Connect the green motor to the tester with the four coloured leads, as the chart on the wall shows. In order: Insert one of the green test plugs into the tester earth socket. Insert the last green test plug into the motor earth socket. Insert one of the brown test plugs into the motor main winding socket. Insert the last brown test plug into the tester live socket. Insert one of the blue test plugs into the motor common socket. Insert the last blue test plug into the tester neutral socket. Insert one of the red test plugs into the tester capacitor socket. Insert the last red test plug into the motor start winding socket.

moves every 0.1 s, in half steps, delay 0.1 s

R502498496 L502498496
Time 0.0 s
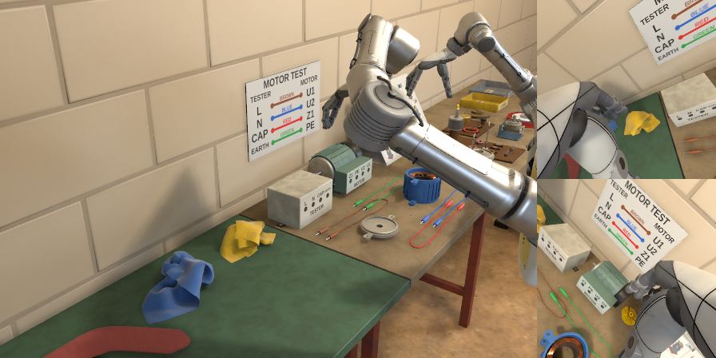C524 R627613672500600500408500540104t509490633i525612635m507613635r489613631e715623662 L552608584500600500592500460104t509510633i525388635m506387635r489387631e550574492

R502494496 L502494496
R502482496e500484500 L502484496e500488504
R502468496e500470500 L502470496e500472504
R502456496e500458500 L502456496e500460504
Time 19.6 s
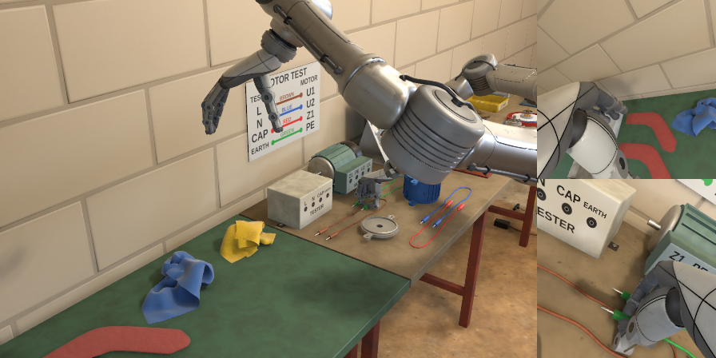C524 R579703651491599491429500570000t518542621i519562623m507547574r489544566e665597661 L487576492500600500600500492104t509510633i525388635m506387635r489387631e552556418

Rt504532482m500500497r500501497
Rt504532482m500500497r500501497
R504496499t504532482m500501497r500501497
R504486499t504532482r500501498
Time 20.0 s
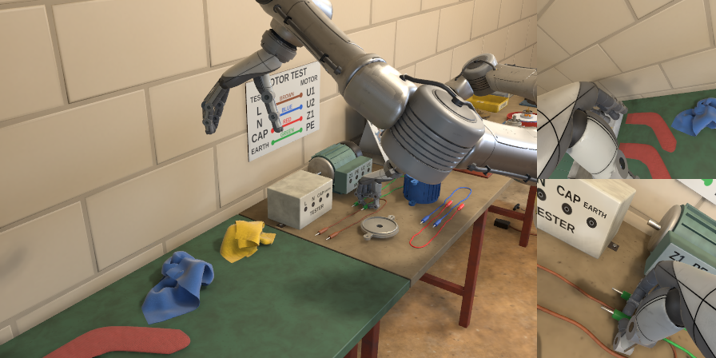C524 R579703651491599491429500570000t518542621i519562623m507547570r489546562e665597661 L487576492500600500600500492104t509510633i525388635m506387635r489387631e552556418

R501464498500502500500t504532482m500501498
R497436495500506500500t504532481m500501499
R493420490500516500500t504532481
R487420480500530500500t504532481
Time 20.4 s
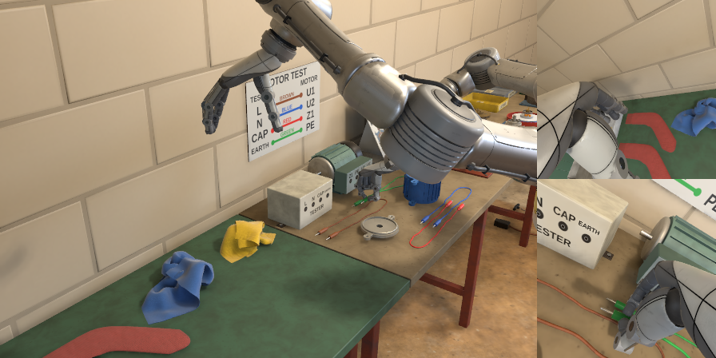C524 R579693651491599492432500573000t518542622i519562623m507548568r489546560e667592662 L487576493500600500600500492104t509510633i525388635m506387635r489387631e552556418

R482440476498542499500t504532481
R479468473498550499500t504532481
R477492472498554499500t504531481
R477500472498554499500t504531481e423520471
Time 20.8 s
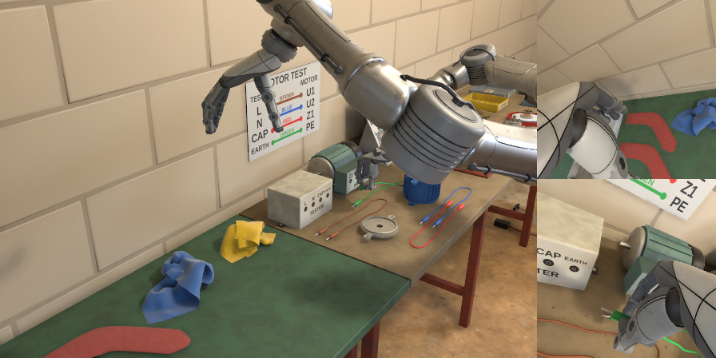C524 R574683646488599494458501591000t518542622i519562623m507549568r489546560e661589660 L487576492500600500600500492104t509510633i525388635m506387635r489387631e552556418

R479500473498554499500t504532481e427524470
R481498473500554500500t504532481e429526467
R481500472500554500500t504531481
R479500473498554499500t504531481
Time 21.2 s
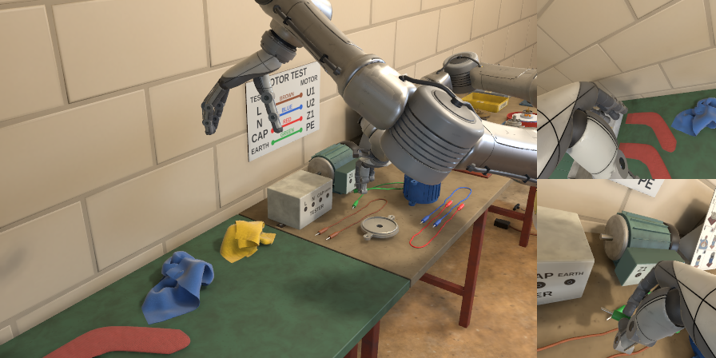C524 R570683640486599497496502600000t518542622i519562623m507549568r489546560e647593655 L487576492500600500600500492104t509510633i525388635m506387635r489387631e552556418

R479502473498554499500t504531481
R478500475498554499500t504531481
R478500475500554500500t504531481
R480502475499554502500t504531481
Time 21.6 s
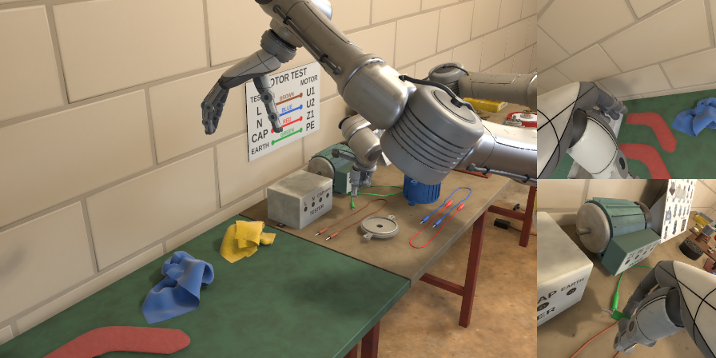C524 R564683635486599501536504593000t518542622i519562623m507549568r489546560e634599647 L487576492500600500600500492104t509510633i525388635m506387635r489387631e552556418

R475508484497548503500t504532481
R468522501494542505500t504532481
R468528516494530505500t504531481
R472520523496516505500t504531481
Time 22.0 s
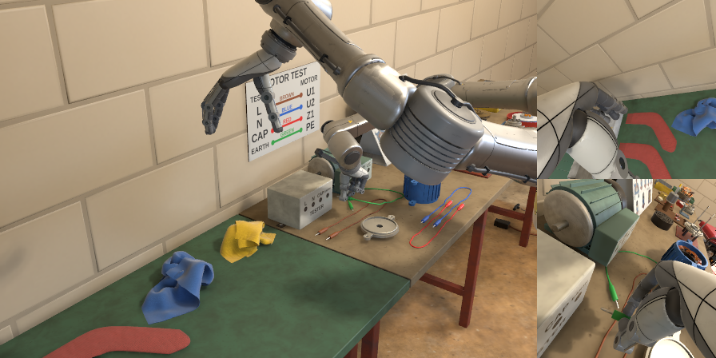C524 R558687633485599504565507576000t518542622i519562623m507549568r489546560e625605638 L487576492500600500600500492104t509510633i525388635m506387635r489387631e552556418

R482506520t504531481
R495500511t504531481
Rt504531481
Rt504531481
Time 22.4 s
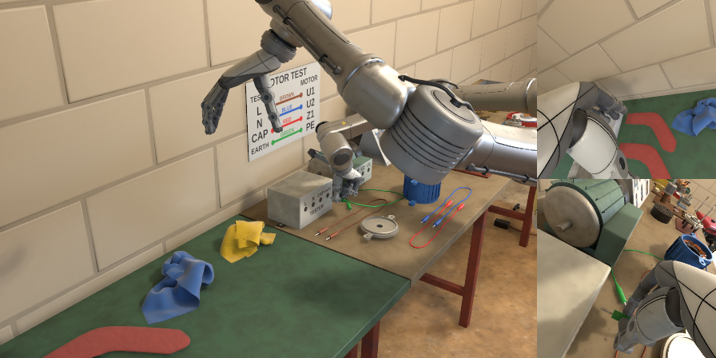C524 R554689636484599503568509573000t518542622i519562623m507549568r489546560e623608635 L487576492500600500600500492104t509510633i525388635m506387635r489387631e552556418

Rt504531481
Rt504531481
Rt504531481
Rt504532481
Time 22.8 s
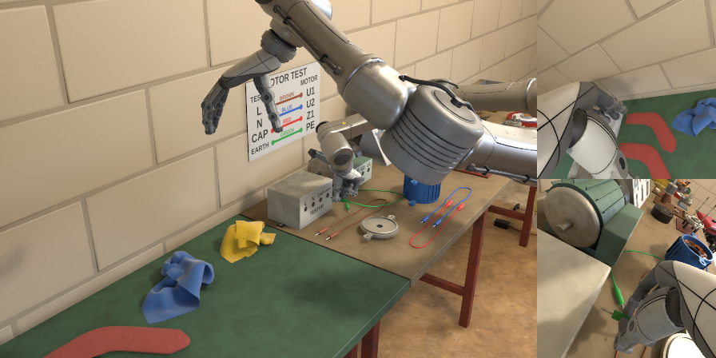C524 R554689636484599504568509573000t518542622i519562623m507549568r489546560e623608636 L487576492500600500600500492104t509510633i525388635m506387635r489387631e552556418

Rt504532481
Rt504531481
Rt504531481
Rt504531481
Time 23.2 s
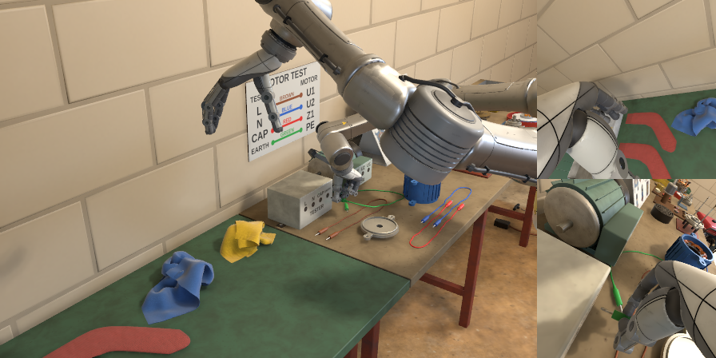C524 R554689636484599504568509573000t518542622i519562623m507549568r489546560e623608636 L487576492500600500600500492104t509510633i525388635m506387635r489387631e552556418

R502498501t504531481
R499498502500502500500t504531481
R497498503499504502500t504531481
R496498505501504502500t504531481
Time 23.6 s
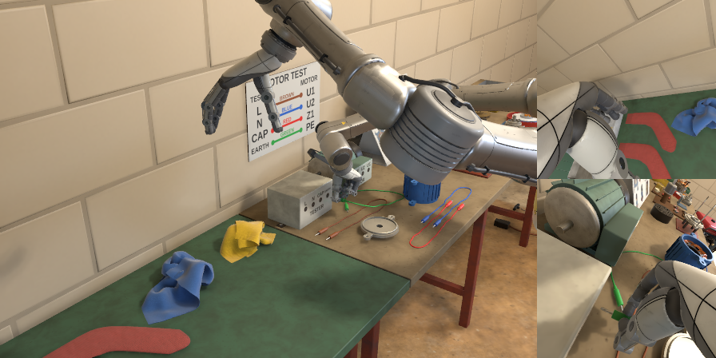C524 R554689637484599504568509572000t518542622i519562623m507549568r489546560e622608635 L487576492500600500600500492104t509510633i525388635m506387635r489387631e552556418

R496498505501504502500t504531481
R496498505t504531481
R496498507t504531481
R496498507t504531481
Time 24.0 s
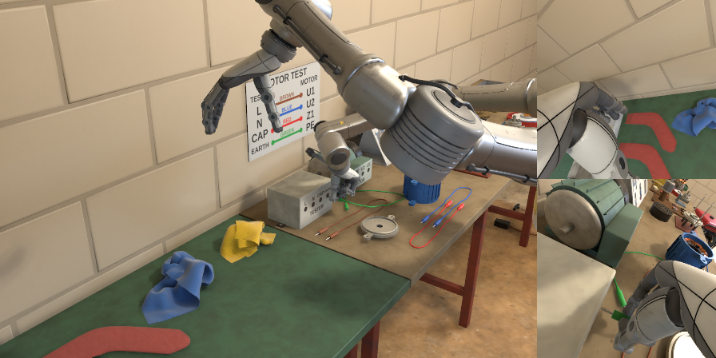C524 R552689638483598504570509571000t518542622i519562623m507549568r489546560e622608634 L487576492500600500600500492104t509510633i525388635m506387635r489387631e552556418

R496496507t504531481
R495496509t504531481
R504500501t504532481
R504500501t504532481
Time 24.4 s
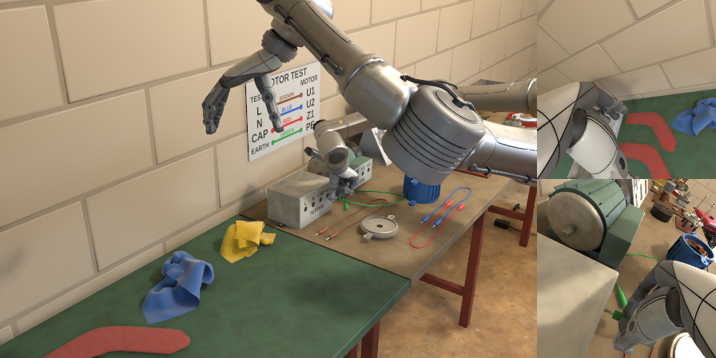C524 R551688638483598504570509571000t518542622i519562623m507549568r489546560e621608633 L488576492500600500600500492104t509510633i525388635m506387635r489387631e552556418

Rt504532481
Rt504531480
Rt504531480
Rt504531481
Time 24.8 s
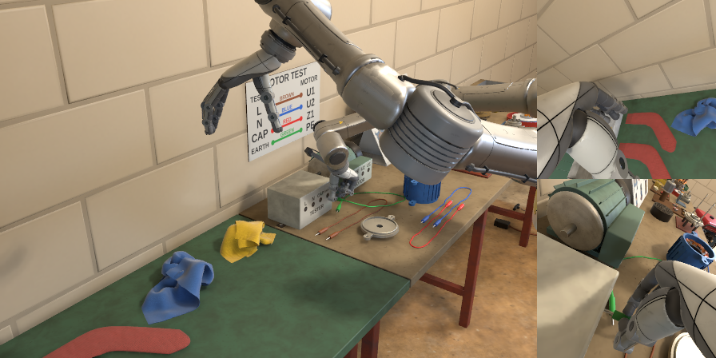C524 R552689638482598505570509571000t518542622i519562623m507549568r489546560e621608634 L487576492500600500600500492104t509510633i525388635m506387635r489387631e552556418

Rt504532481
Rt504532481
Rt504531480
R504498501t504531480
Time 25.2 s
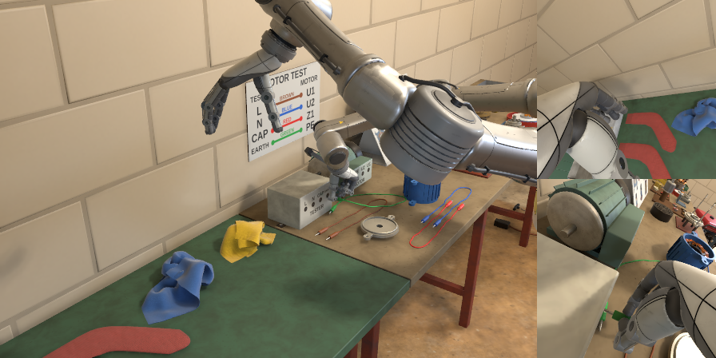C524 R552689638483598504570509571000t518542622i519562623m507549568r489546560e621608634 L487576492500600500600500492104t509510633i525388635m506387635r489387631e552556418

R507498498t504531480
R509498496t504532481
R509498496505496506500t504532481
R509498498510494509500t504531480
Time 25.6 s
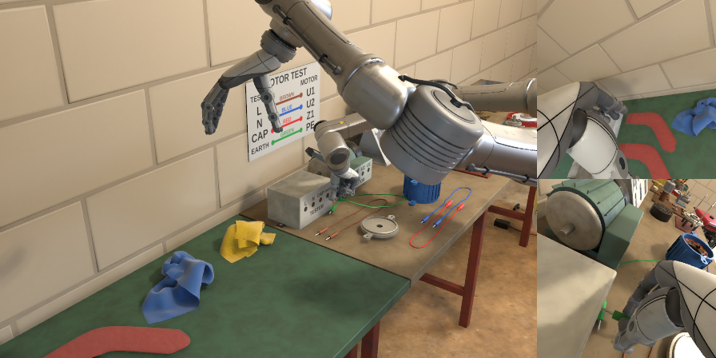C524 R552689638482598505570509571000t518542622i519562623m507549568r489546560e622608634 L487576492500600500600500492104t509510633i525388635m506387635r489387631e552556418

R504498501508494509500t504531480
R499498504t504531480
R499498504t504532480
R499500504t504531480
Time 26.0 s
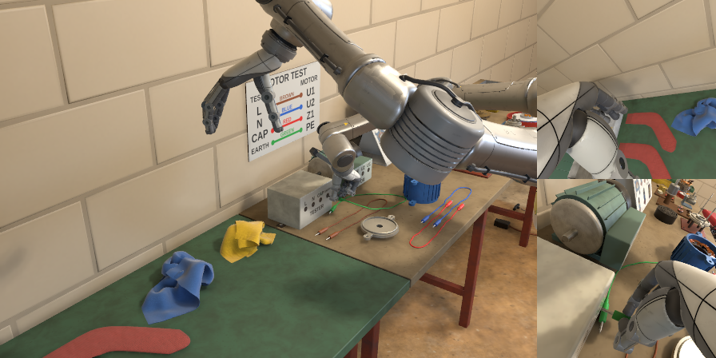C524 R552689638477597509567509574000t518542622i519562623m507549568r489546560e623607636 L487576492500600500600500492104t509510633i525388635m506387635r489387631e552556418

R499498504t504531480
R498498506t504531480
R496498507t504531480
R502498501t504531480
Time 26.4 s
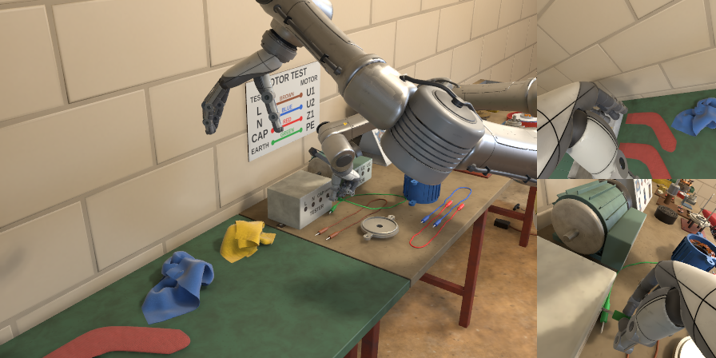C524 R552689638477597508567509574000t518542622i519562623m507549568r489546560e623607636 L488576492500600500600500492104t509510633i525388635m506387635r489387631e552556418

R504498501t504531481
Rt504531480
Rt504531480
Rt504531480
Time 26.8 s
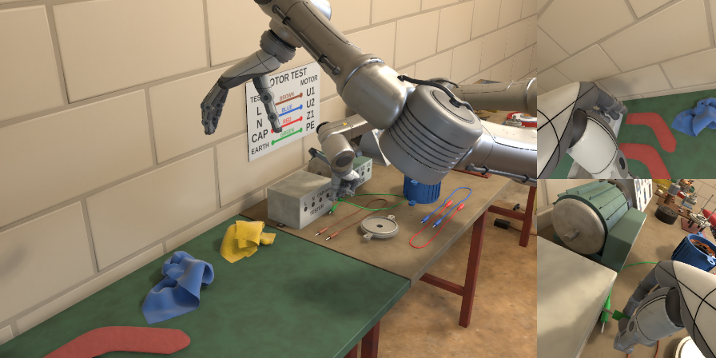C524 R552689638477597509567509574000t518543622i519562623m507549568r489546560e623607636 L487576492500600500600500492104t509510633i525388635m506387635r489387631e552556418

R504498501t504531480
Rt504531480i507469477
Rt504531480
R507498498t504531480
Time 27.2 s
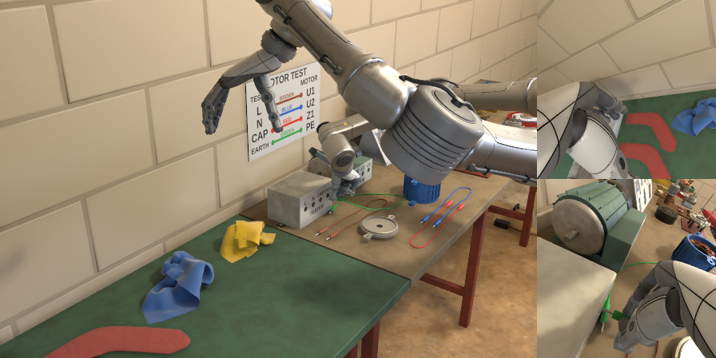C524 R552689639477597509567509574000t518543622i519562623m507549568r489546560e623607636 L487576492500600500600500492104t509510633i525388635m506387635r489387631e552556418

R512498493t504531480
R515498490t504531480
R515498490t504531480
Rt504531480
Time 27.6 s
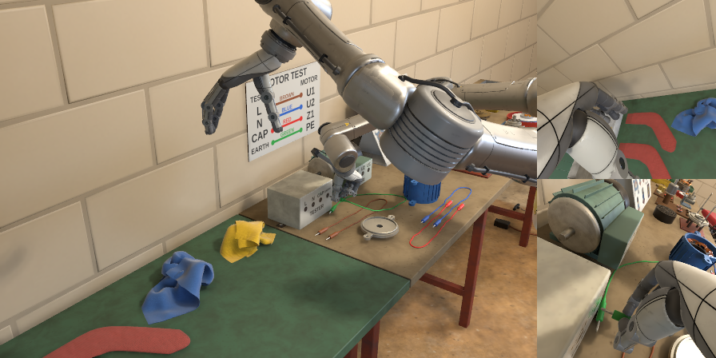C524 R554689637477597509567509574000t518543622i519562623m507549568r489546560e624607637 L487576492500600500600500492104t509510633i525388635m506387635r489387631e552556418

R505500497t504531480
Rt504531480
Rt504531480
R502498501500502500500t504531480
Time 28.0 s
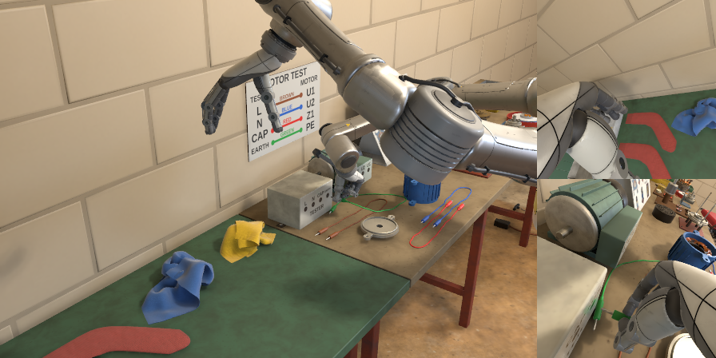C524 R554689636477597509567509574000t518543622i519562623m507549568r489546560e624607637 L487576492500600500600500492104t509510633i525388635m506387635r489387631e552556418

R501496502497504497500t504531480
R499496502493506494500t504531480
R496498505491508489500t504531480
R494498507489510486500t504531480
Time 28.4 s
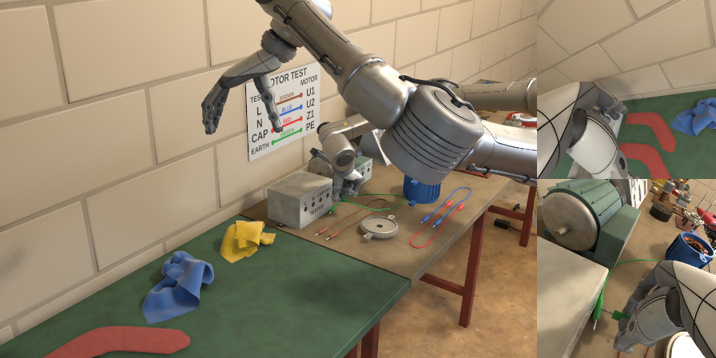C524 R554689637480598507569509572000t518543622i519562623m507549568r489546560e623607636 L487576492500600500600500492104t509510633i525388635m506387635r489387631e552556418

R494498507491510489500t504531480
R496498507493506494500t504531480
R496498507t504531480
R495496509t504531480
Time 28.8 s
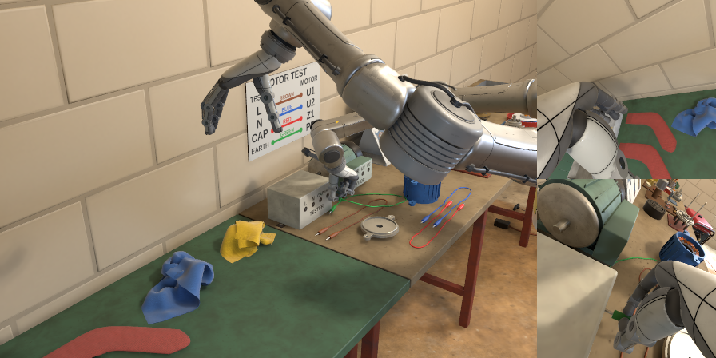C524 R552689638488599501574508567000t518543622i519562623m507549568r489546560e619608632 L487576492500600500600500492104t509510633i525388635m506387635r489387631e552556418

R496498507t504531480
R504498501t504531480
Rt504531480
Rt504531480
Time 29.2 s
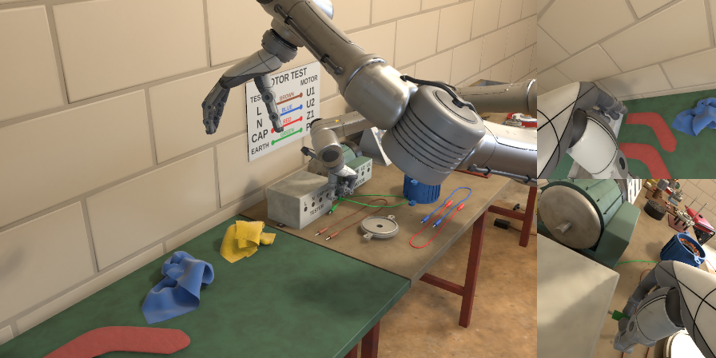C524 R552688638488599501574508567000t518543622i519562623m507549568r489546560e619608631 L488576492500600500600500492104t509510633i525388635m506387635r489387631e552556418

Rt504531480
Rt504531480
Rt504531480
Rt504531480
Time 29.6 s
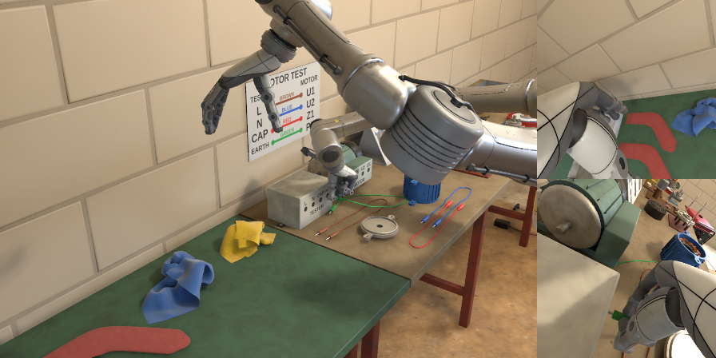C524 R552689638488599501574508567000t518543622i519562623m507549568r489546560e619608631 L487576492500600500600500492104t509510633i525388635m506387635r489387631e552556418

Rt504531480
Rt504531480
Rt504531480
R507498496t504531480
R515498490t504531480
R515498490t504531480
R510498495t504531480
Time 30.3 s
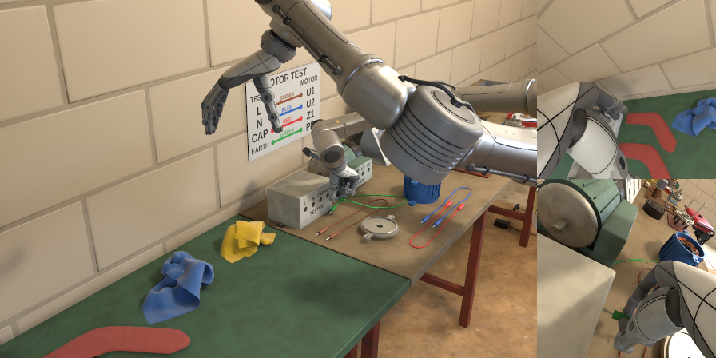C524 R553689637488599501574508567000t518543622i519562623m507549568r489546560e620608632 L487576492500600500600500492104t509510633i525388635m506387635r489387631e552556418

Rt504531480
Rt504531480
Rt504531480
Rt504531480
Rt504531480
Rt504531480
R502504501502500499500t504531480
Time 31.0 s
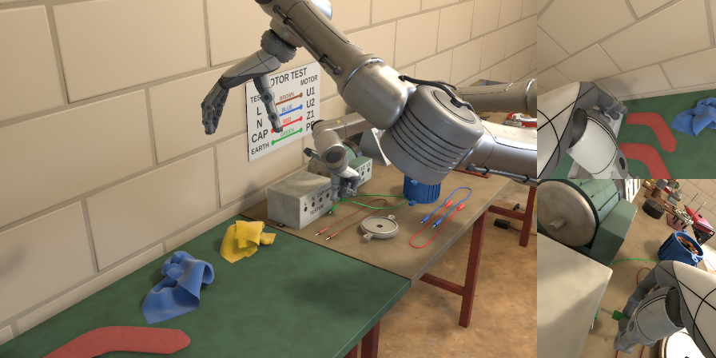C524 R554689637488599501574508567000t518543622i519562623m507549568r489546560e620608633 L487576492500600500600500492104t509510633i525388635m506387635r489387631e552556418

R502512499507502496500t504531480
R502522499510502495500t504531480
R502530499512502495500t504531480
R502532499t504531480
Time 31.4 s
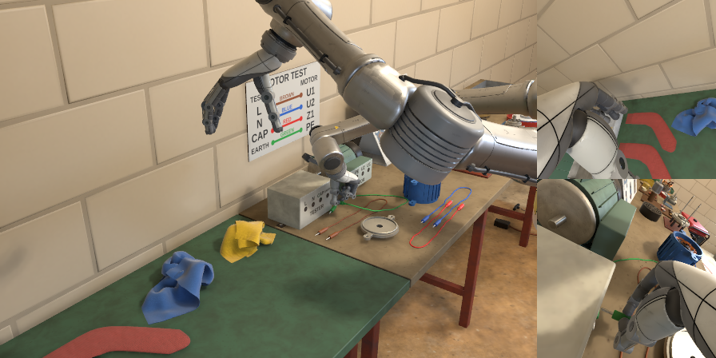C524 R554692637491599506575502566000t518543622i519562623m507549568r489546560e618610630 L487576492500600500600500492104t509510633i525388635m506387635r489387631e552556418

R504530499t504531480
R504526501t504531480
R504524501t504531480
R504522499t504531480
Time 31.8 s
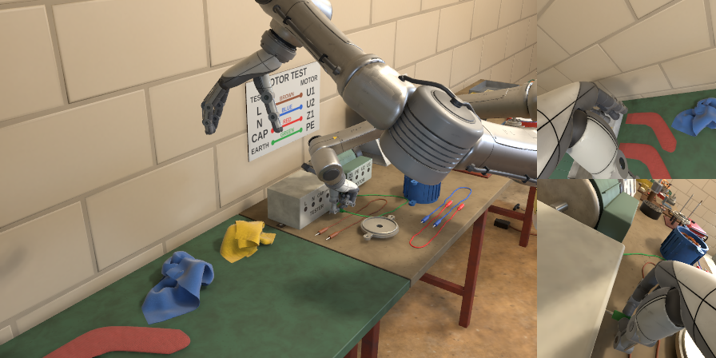C524 R554698637492599509575500566000t518543622i519562623m507549568r489546560e616614626 L487576492500600500600500492104t509510633i525388635m506387635r489387631e552556418

R504522499t504530482i507470479
R502516499t501515493i503484492
Rt500499500i500499500
R504506501i499500500
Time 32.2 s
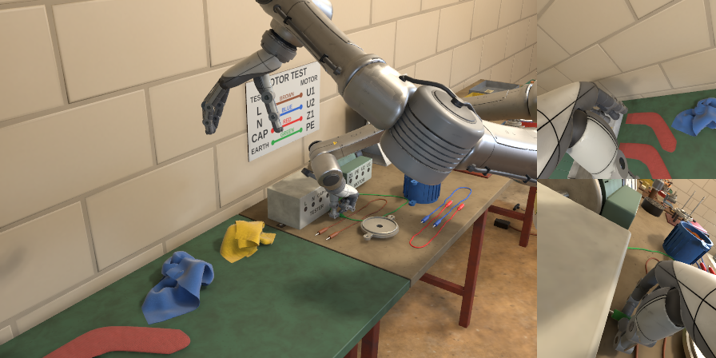C524 R554702637492599509575500566000t518542622i521562623m507549568r489546560e615616624 L487576492500600500600500492104t509510633i525388635m506387635r489387631e552556418

Ri499501500
Rt500501500i499501500
Rt500499500i500501500
Rt499495500i499505500m500500501r500499501
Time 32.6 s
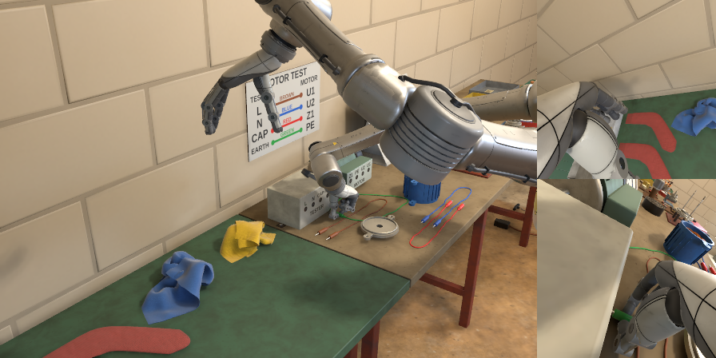C524 R554703637492599509575500566001t518540622i519564623m507549568r489546560e615617624 L487576492500600500600500492104t509510633i525388635m506387635r489387631e552556418

Rt499492500i499507500m500499506r500498505
Rt499492500i498508501r500499506
Rt499493500i498506501m500500507r500499506
Rt499495500i498505501m500500506r500499506
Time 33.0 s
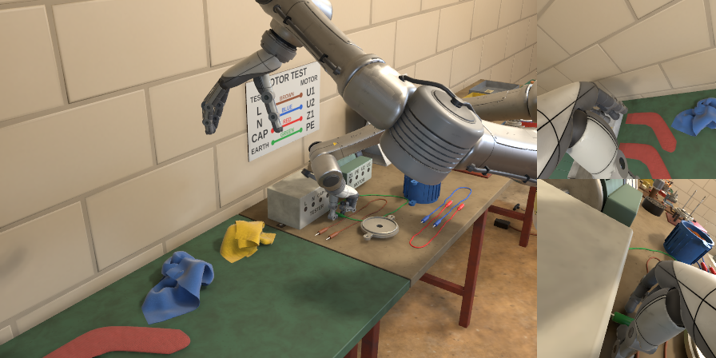C524 R554703637492599509575500566010t517532622i518570623m507547573r489545566e615617624 L487576492500600500600500492104t509510633i525388635m506387635r489387631e552556418

Rt500499500i500501501m500499506r500499505
Rt501512497i502489497m500499502r500500501
Rt502525492i504478490m500500497r500500497
Rt504534485i506470482m500500496
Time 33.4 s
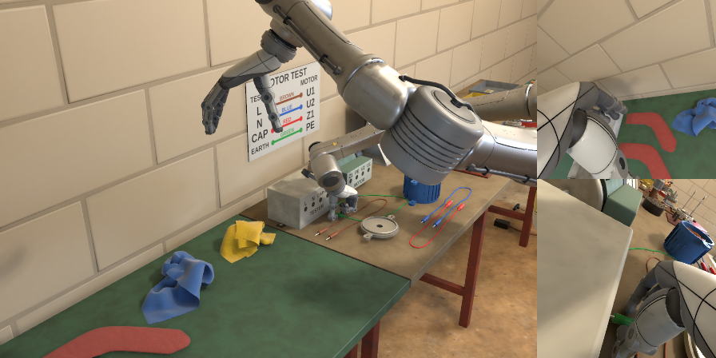C524 R554703637492599509575500566003t518537620i519565621m507547579r489544570e615617624 L487576492500600500600500492104t509510633i525388635m506387635r489387631e552556418

Rt503526489i505478487m500500497r500500497
Rt502520493i504481491m500500497r500500497
Rt501514495i503485494m500500497r500501497
Rt500510497i502489496m500500497r500501497
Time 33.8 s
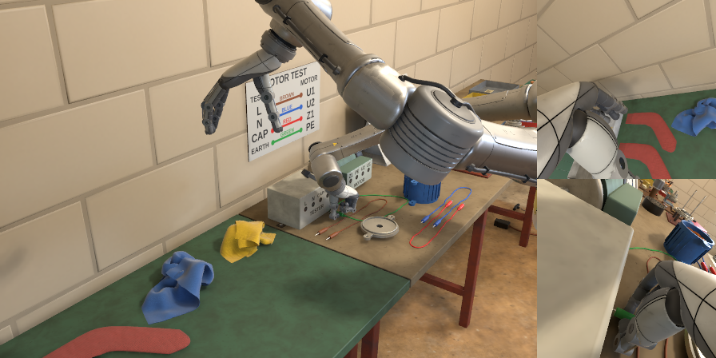C524 R554703637492599509575500566000t518541620i519562621m507547574r489544565e615617624 L487576492500600500600500492104t509510633i525388635m506387635r489387631e552556418

R504498501t500510497m500500497r500501497
Rt500510496i499489494m500500497r500501497
Rt501513496i501486494m500500497r500501497
Rt501513496m500501498r500501498
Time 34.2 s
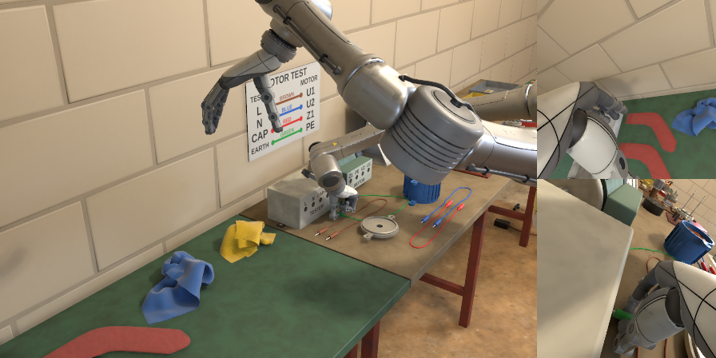C524 R554703637492599509575500566000t518540621i520563622m507547570r489545562e616617624 L487576492500600500600500492104t509510633i525388635m506387635r489387631e552556418

Rt501513496m500501498r500501499
R504496499t501514495m500502499
R504486499t501514494m500501499
R504472501t501514495i503487493
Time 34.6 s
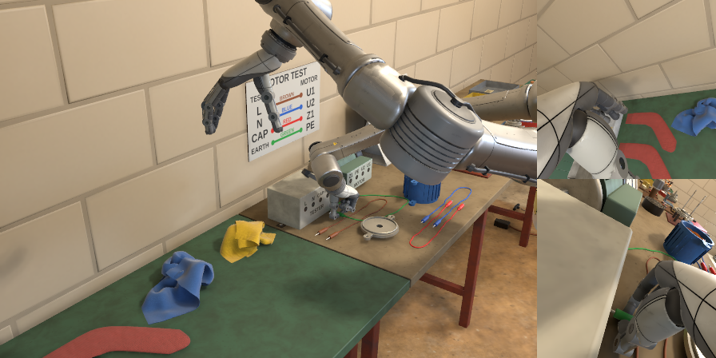C524 R554703637492599509575500566000t518540621i519562623m507549568r489546560e616617624 L487576492500600500600500492104t509510633i525388635m506387635r489387631e552556418

R504448501t501514495
R507430498500498500500t501513495
R518420487499492502500t501515494i502485492
R527430481498486506500t502519492i502482489
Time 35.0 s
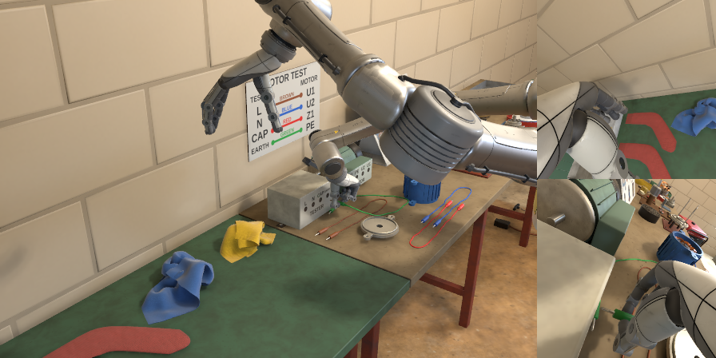C524 R554692636491599509574500567000t518540621i521562623m507549567r489546560e617611628 L487576492500600500600500492104t509510633i525388635m506387635r489387631e552556418

R520476489495482509500t502522490i502479487
R506518502493484510500t503525488i503476484
R490528512493490508500t503524489i504477485
R482514518t502518492i504482489r500501499
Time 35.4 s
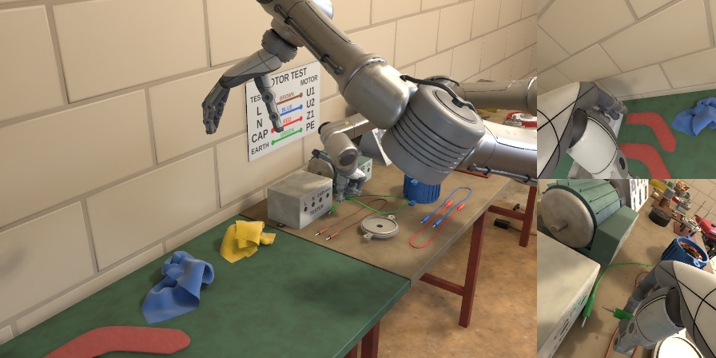C524 R557688635484599504566507575000t518541621i519562622m507549567r489546560e623606636 L488576492500600500600500492104t509510633i525388635m506387635r489387631e552556418

R488504511t502521491i504479488
Rt502520491i504480488
Rt501515495i503485492m500501499
Rt501512495i502487493m500500499
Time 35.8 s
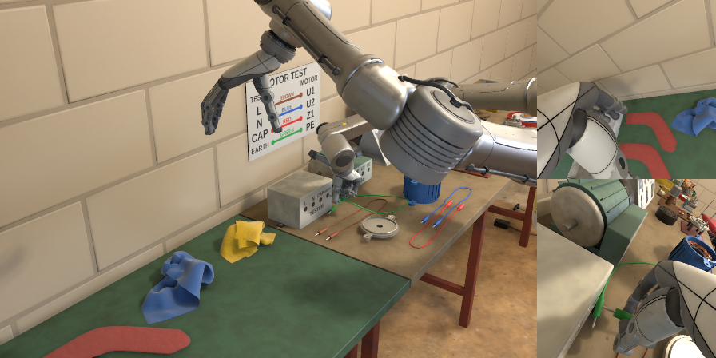C524 R554690636483598503565509576000t518541621i520562622m507549567r489547559e623607636 L487576492500600500600500492104t509510633i525388635m506387635r489387631e552556418

Rt501513495
Rt501513495m500500501r500499501
R501500502t501513495m500500501
Rt501513495
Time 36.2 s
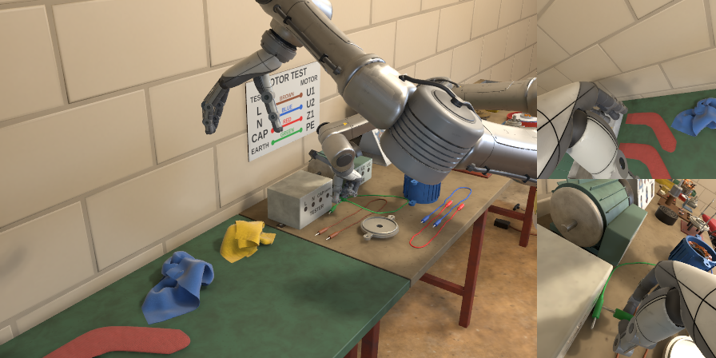C524 R554690636483598503565509576000t518540621i519562622m507549567r489547560e623607636 L487576492500600500600500492104t509510633i525388635m506387635r489387631e552556418

R504498501t501513495
Rt501513495
Rt501513495
Rt501513495
R501498502500502500500t501513495
R499498504501504502500t501513495
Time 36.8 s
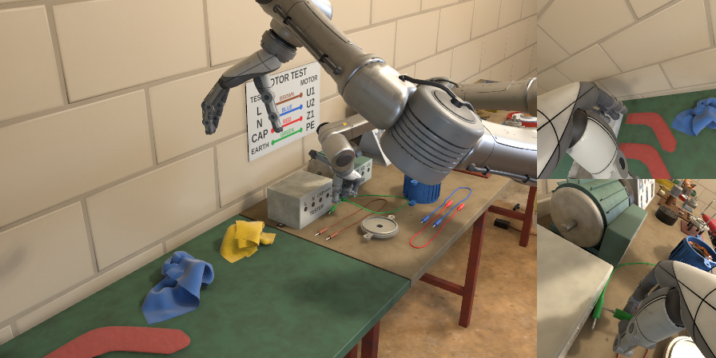C524 R554690637483598504565509575000t518540621i519562622m507549567r489546560e623607636 L487576492500600500600500492104t509510633i525388635m506387635r489387631e552556418

R496498505501504502500t501513495
R496498505501504502500t501513495
R496498505t501513495
R499498504500502500500t501513495
